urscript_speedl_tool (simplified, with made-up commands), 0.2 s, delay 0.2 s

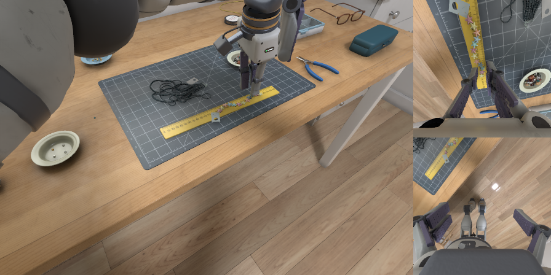R 145 120 206, 0 100 0, 98 0 -21, 120. L 106 317 428, 8 99 13, -36 -9 93, 17. Camera 363, 0 77 64, 100 0 0

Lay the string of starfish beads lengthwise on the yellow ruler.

right: speedl(in_tool([0.000, 0.000, 0.000, 0.00, 0.00, 0.00]), a=5)
right: rq_move(0)
left: speedl(in_tool([0.144, -0.021, 0.003, 0.13, 0.21, -0.25]), a=5)
left: rq_move(159)
